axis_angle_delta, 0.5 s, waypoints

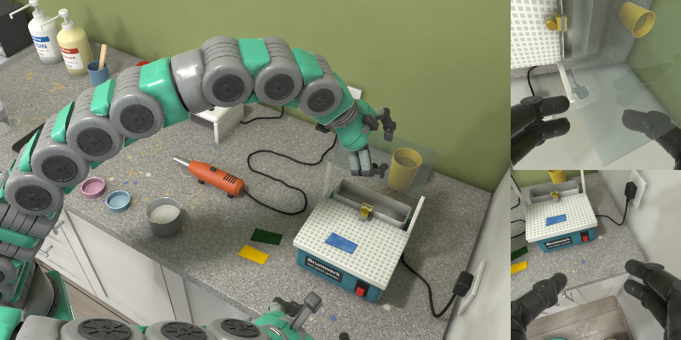R 540 -245 260, 69 22 -69, 31 -95 0, 60, tips 0 -39 145, 12 38 147, -12 38 146. L 823 -25 314, 63 -21 -75, 70 59 42, 48, tips 0 33 129, 12 -32 131, -12 -32 130. Camera 315 -479 939, 31 61 -73, 89 -45 0

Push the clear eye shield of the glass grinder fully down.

right position: 0.0 0.0 0.0; rotation: -0.17 0.83 0.53 0.1; gripper: 6.0; thumb: 0.0 -0.1 0.0; index: 0.0 -0.1 0.0; middle: 0.0 0.0 0.0
left position: -5.5 -3.5 -0.9; rotation: 0.43 0.86 -0.28 0.1; gripper: 4.8; thumb: 0.0 0.0 0.0; index: 0.0 0.0 0.0; middle: 0.0 0.0 0.0
